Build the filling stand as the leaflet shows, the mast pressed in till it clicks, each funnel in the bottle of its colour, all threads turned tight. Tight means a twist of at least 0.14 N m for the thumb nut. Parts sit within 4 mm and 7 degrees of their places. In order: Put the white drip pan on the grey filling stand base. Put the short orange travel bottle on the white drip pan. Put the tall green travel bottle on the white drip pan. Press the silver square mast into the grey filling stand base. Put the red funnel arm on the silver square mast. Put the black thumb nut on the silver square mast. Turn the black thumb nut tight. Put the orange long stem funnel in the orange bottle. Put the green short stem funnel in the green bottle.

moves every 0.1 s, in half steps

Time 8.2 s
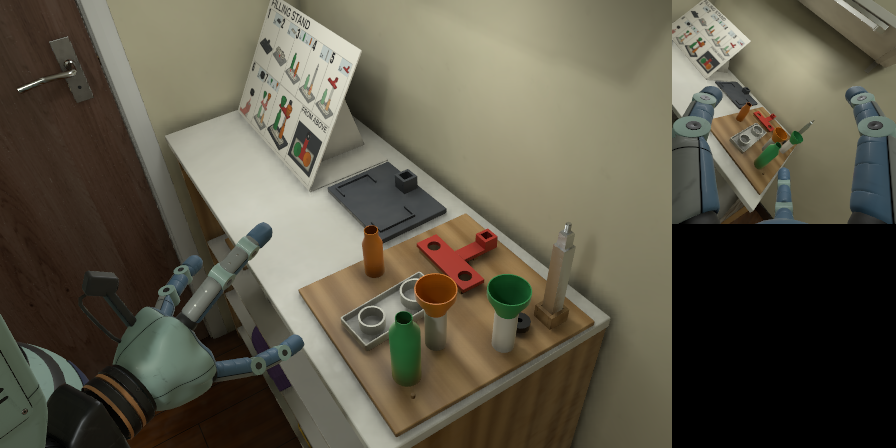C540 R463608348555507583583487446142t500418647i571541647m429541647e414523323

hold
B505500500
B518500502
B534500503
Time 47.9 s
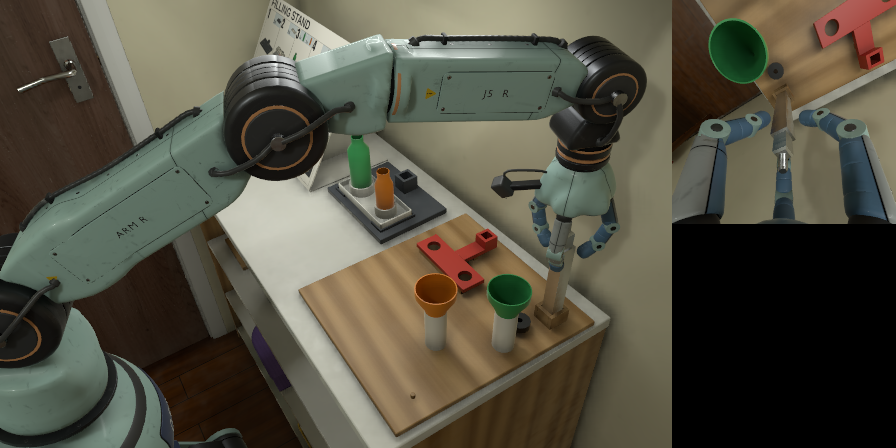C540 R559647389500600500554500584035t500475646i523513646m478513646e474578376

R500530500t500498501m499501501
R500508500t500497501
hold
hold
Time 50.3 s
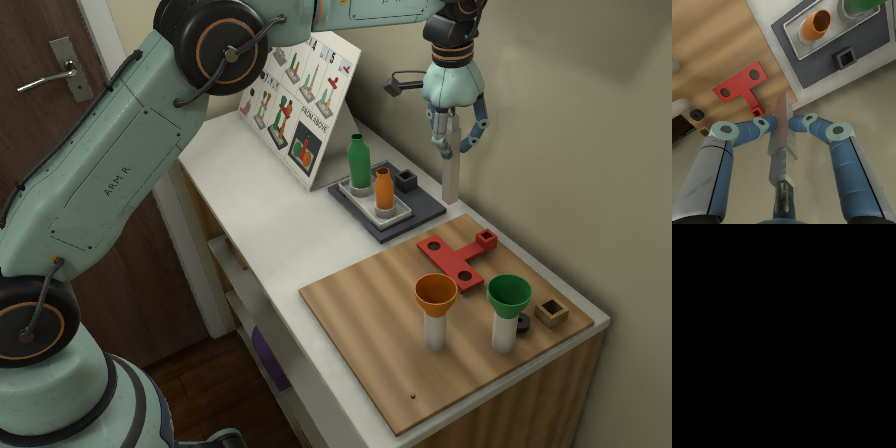C540 R529636448501600500552499585017t500483646i513507644m485509646e456565400

R443500612500498500500
R443502612500498500500
R445504607
R458512582
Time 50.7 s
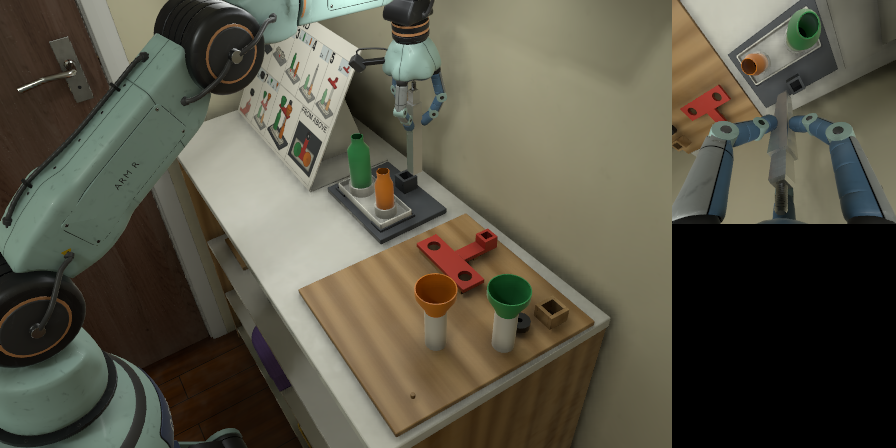C540 R517637472501600500551500586017t500483646i513507644m485509646e452571412

R472516553i491496496m513487491
R486512528
hold
hold
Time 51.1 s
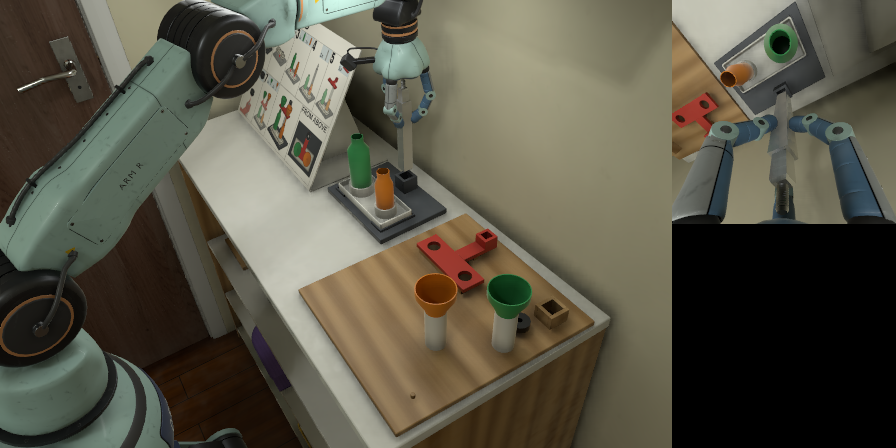C540 R514639477501600500552500586017t500483646i513508645m485509646e451574417

hold
R499510498500496500500
R497518497499496498500
R497516497
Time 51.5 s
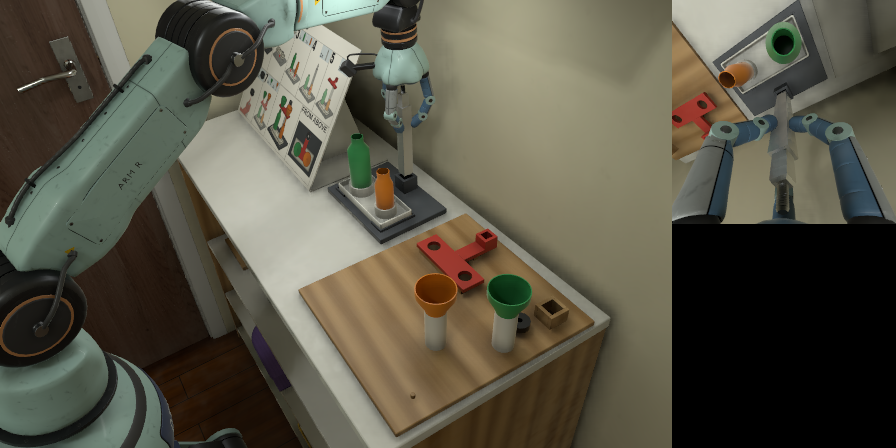C540 R514642476501600500550499587017t500483646i513508645m485509646e451573416

R497512499
R500516500
R500518500
R500512500
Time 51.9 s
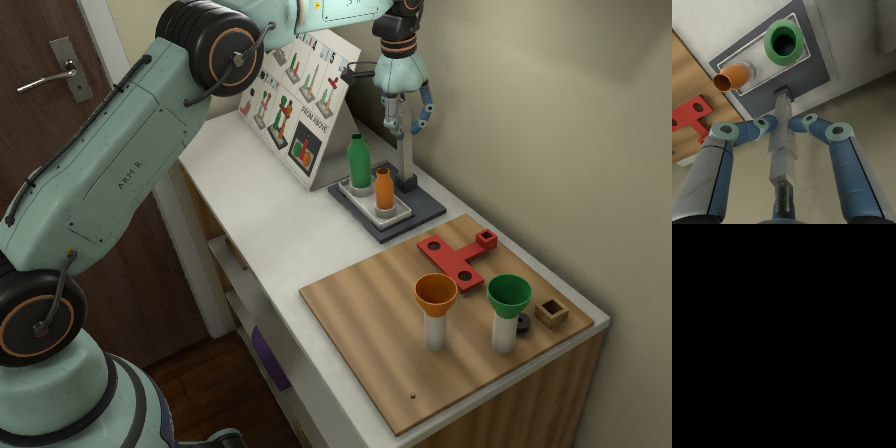C540 R514645476501600500550499587017t500483646i513508645m485509646e451573416

hold
R500500500
hold
R500500500t500515493i488494494m517485488
R500508500t500523487i478488485m527480478
R500516500t500526484i475486481m530478474
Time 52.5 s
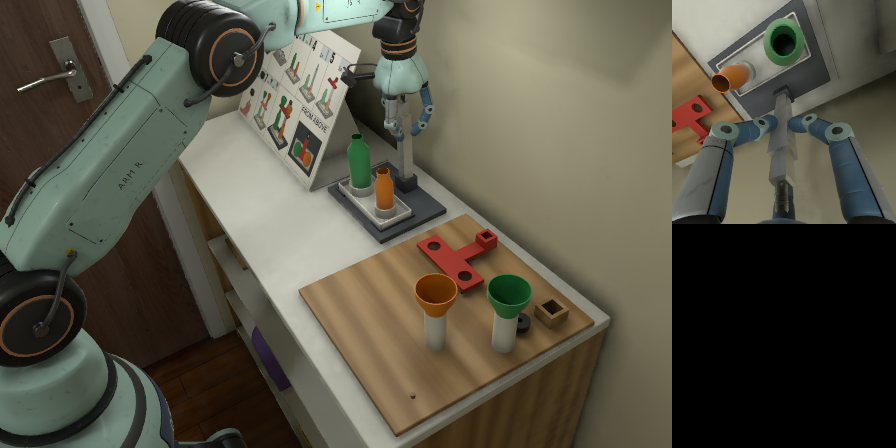C540 R514646476502600500550499587016t500483646i512507644m485509646e451574416

R500520500
R500520500i476486483m530478474
R500514500i477486483
R500510500
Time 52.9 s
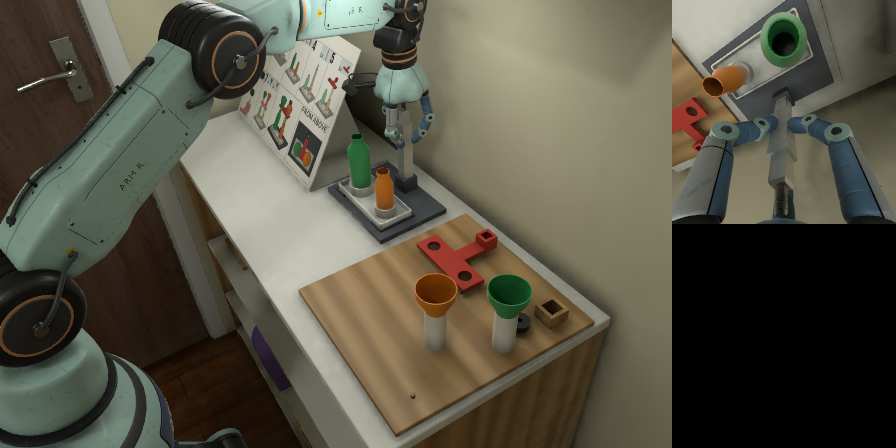C540 R514650476502600500550499587015t500484645i511507644m485509645e451575417

R500512500
R500514500
R500518500
R500520500
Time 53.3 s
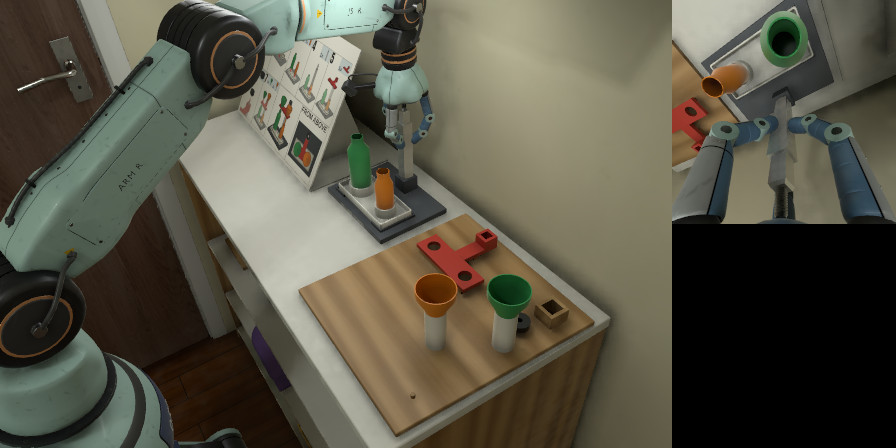C540 R514650476502600500550499587015t500484645i511507644m485509645e451574417

R500520500
Rt499525485i478487484
R500512500
R500506500
R500500500
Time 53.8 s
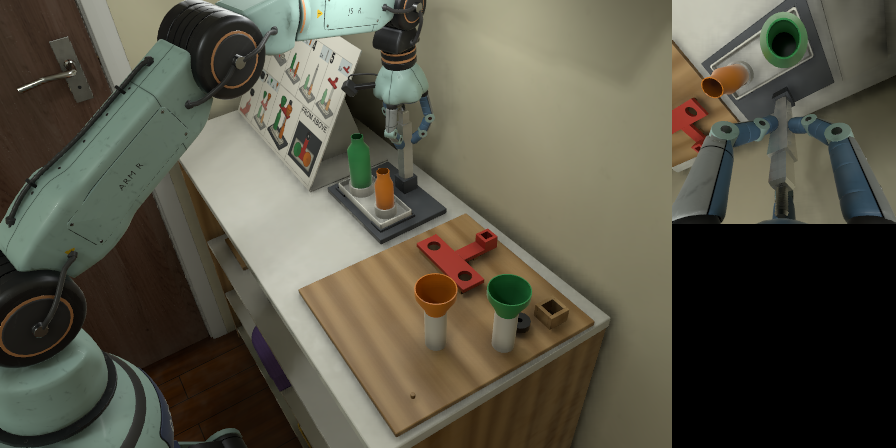C540 R514650476502600500550499587015t500484645i511507644m485509645e451574417

R500494500t499525484m530477473
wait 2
Rt500514493i488493493m517487489
Rt500501500i499500500m501500500
Rt500498500i502501500m498501500
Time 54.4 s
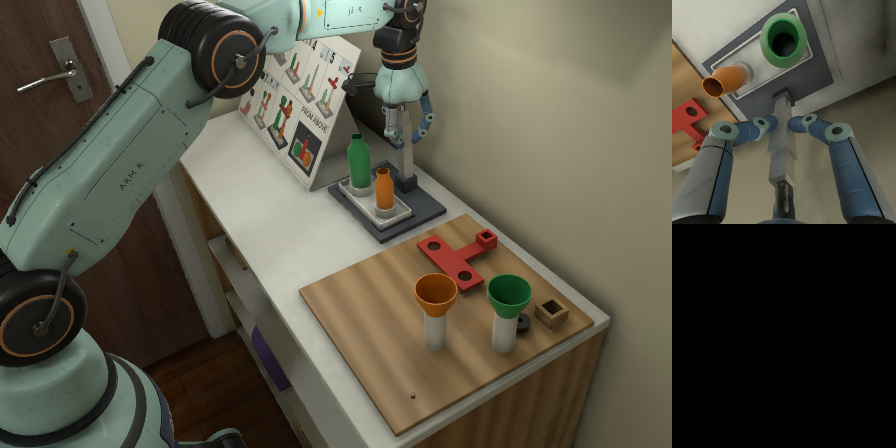C540 R514650477502600500550499587018t500482646i513508645m484510646e451574417

Rt500496500i503502500m497502500
Rt500491499i509505500m492504499
Rt500489500i511506501m491505500
Rt500493501i509505502m494503501
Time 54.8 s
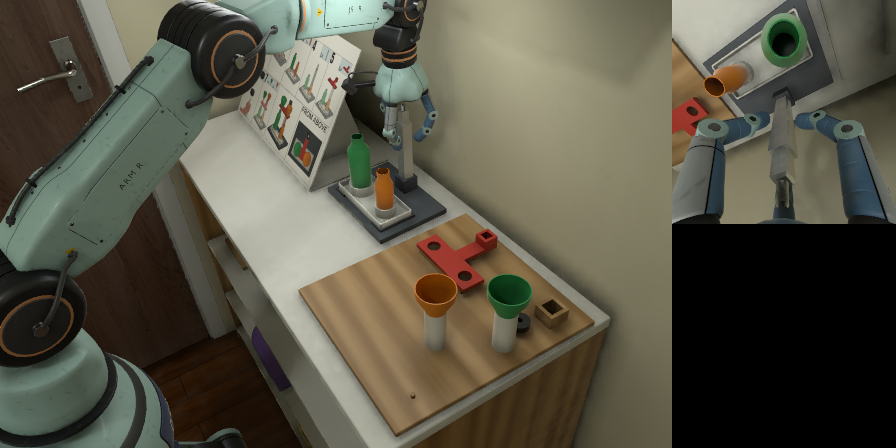C540 R514649476502600500550499587038t500472645i522513645m476514646e451574416

hold
R500482500
R500448500i501500500
R500414500i501500500
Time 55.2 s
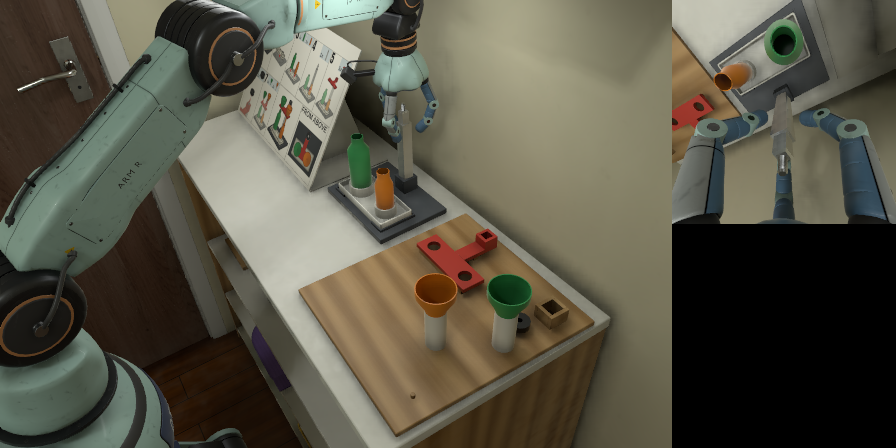C540 R514642476502600500550499587042t500471646i525514646m475515647e451573416

R500392500
R510410497499506498500
R524450490500520494500
R534492487503538491500
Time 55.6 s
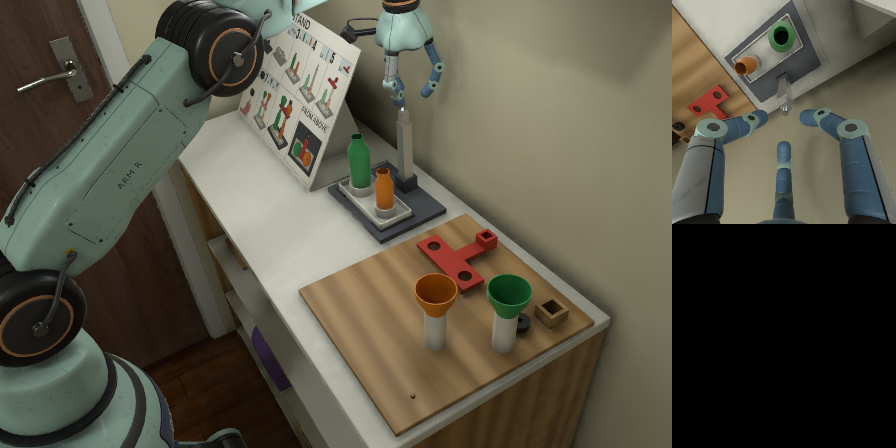C540 R517626475505600500559497581042t500471646i525514646m475515647e451573416

R538514486505552490500
R532522475507544487500
R519522461512516484500
R509518447515496481500
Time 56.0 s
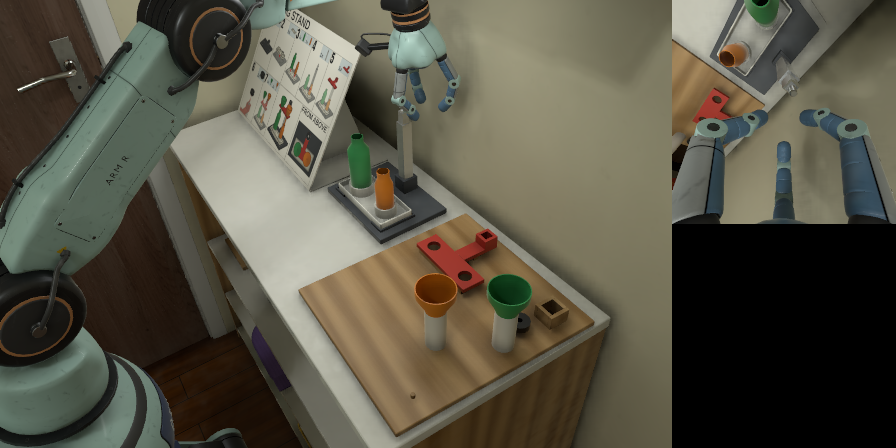C540 R523631469516599506575484565042t500471646i525514646m475515647e449565410

R506516439512482479500
R509520434507466477500
R515522435501452477500
R523522438496448480500
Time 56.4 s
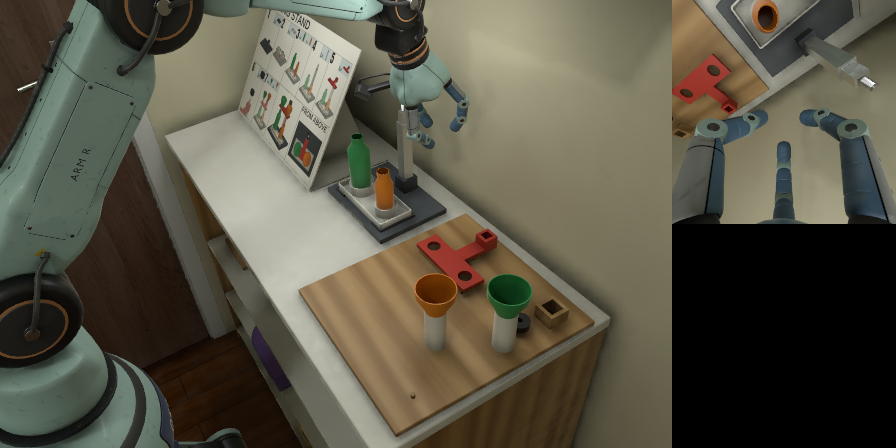C540 R527635455529594517550470582042t500471646i525514646m475514647e442550397

R530528442490450482500
R535536439486452483500
R538544434485456486500
R541552429486466488500
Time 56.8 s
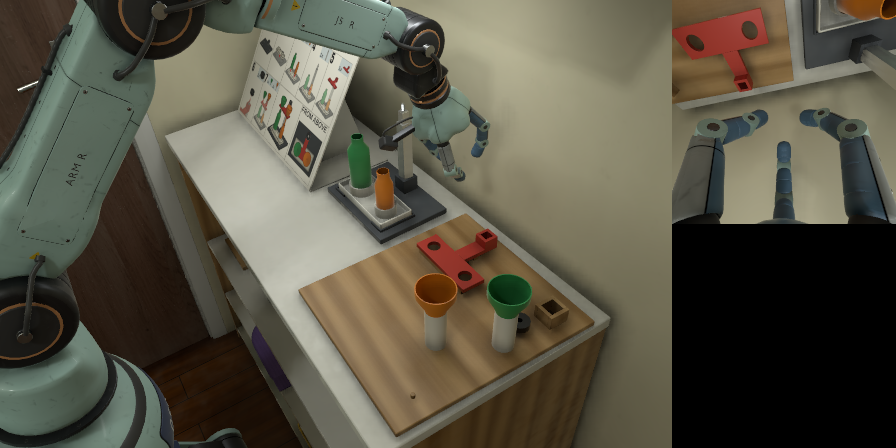C540 R535644441534592518515475596042t500471646i525514646m475514647e444549391

R543564428487474492500
R537576438487482493500
R529578453492488494500
R514566472495494497500
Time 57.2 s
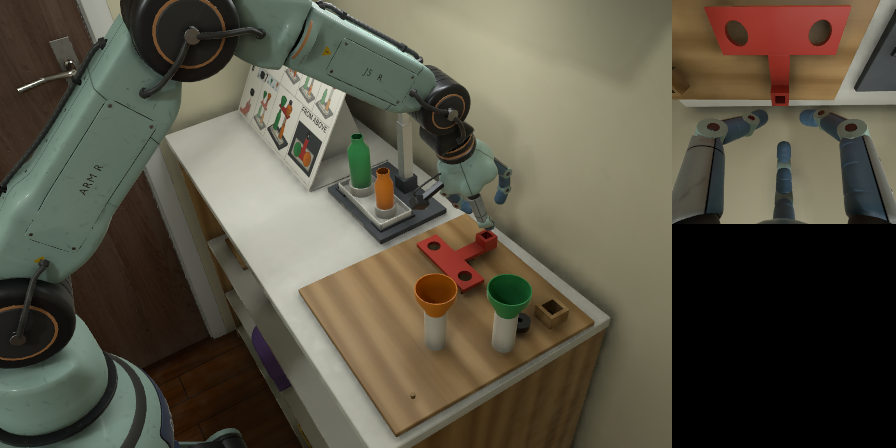C540 R543660428535592516502482598042t500471646i525514646m475514647e452555389

R505546488497498499500
R501522497
hold
hold
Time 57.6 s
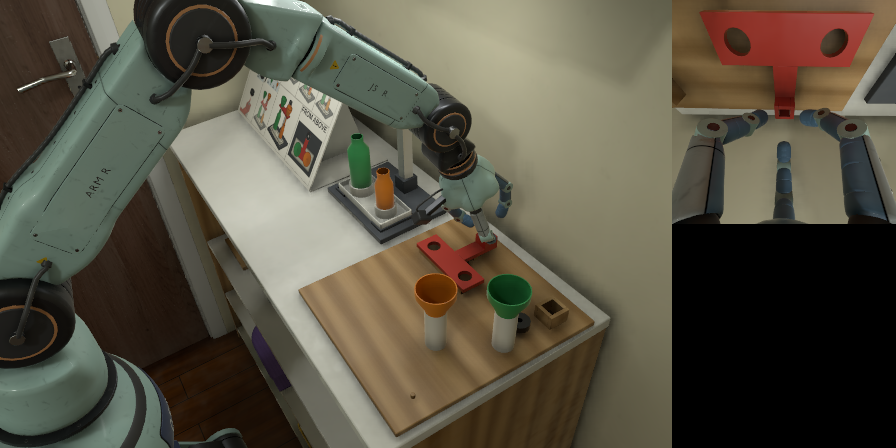C540 R543664428536592516501483599042t500471646i525514646m475514647e455557390

R503504501495500512500
R505512503491500524500
R507520502487500531500
R507524502484502536500
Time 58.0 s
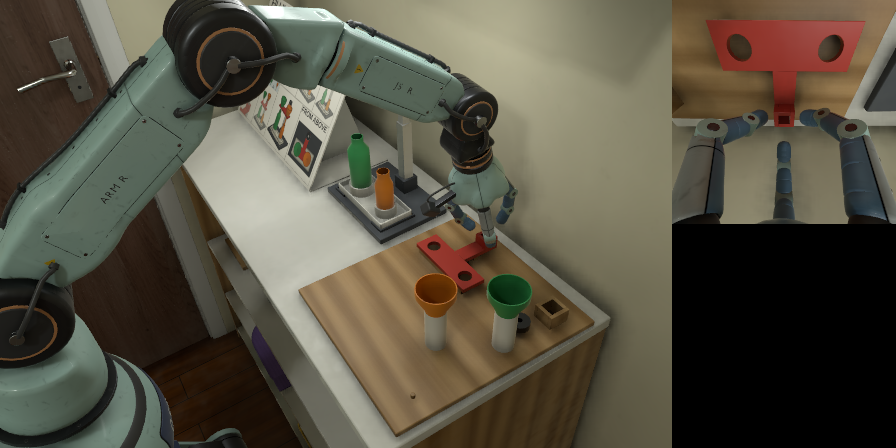C540 R543667428518598508504491600042t500471646i525514646m475514647e460564392

R505528503488502529500
R503528501493500517500
R500518500
hold
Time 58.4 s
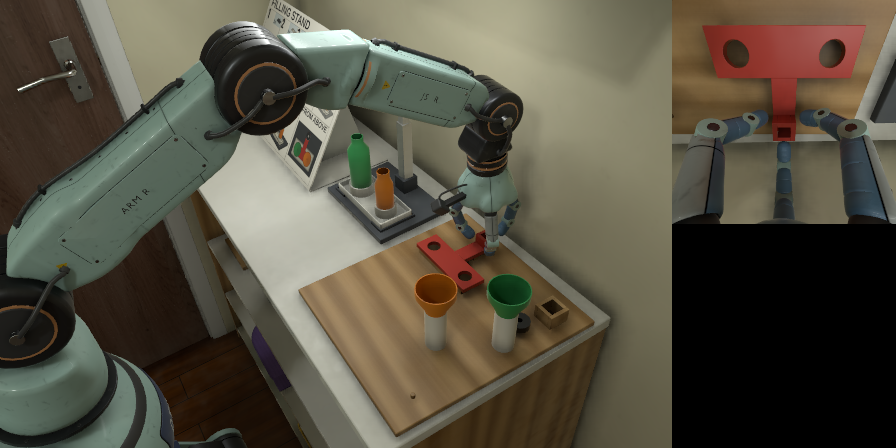C540 R543672428506600503505497600042t500471646i525514646m475514647e466575395

hold
hold
Rt500511500i490494500m510494500
hold
Rt500512500i490494500m510494500
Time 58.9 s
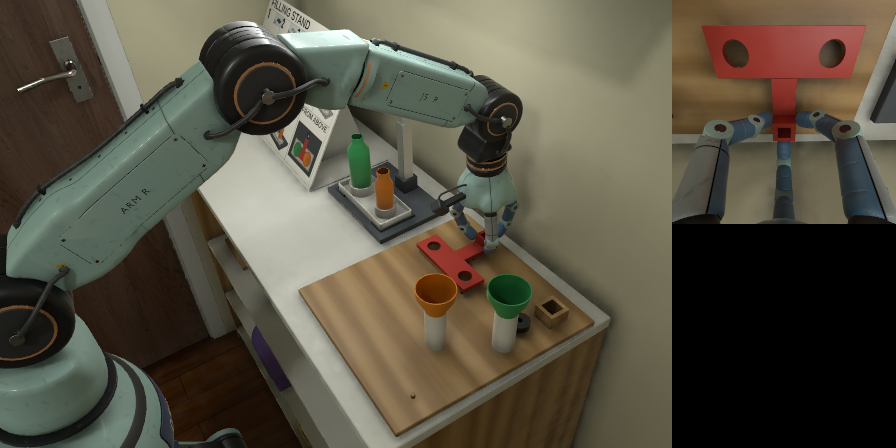C540 R543672428507600503505496600028t500478647i520512647m481511647e466575395

Rt500502499i496497498m504498498
Rt500506496i490493494m508495495
Rt500508495i489492493m510494494
R500490500m509496495
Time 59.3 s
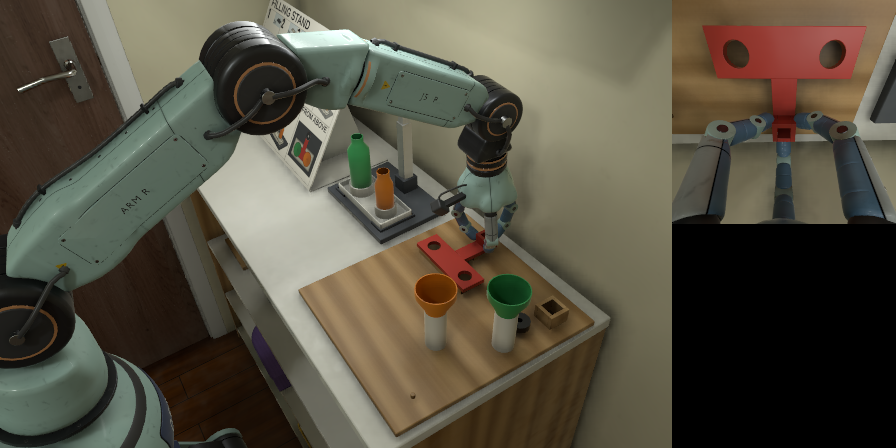C540 R543672428507600503505496600025t500478646i518511646m483509646e466575395

R500472500i490493495
R495450510m508497496
R486432528499500503500m507496497
R469426549499498503500t500509496i488492494m509495496
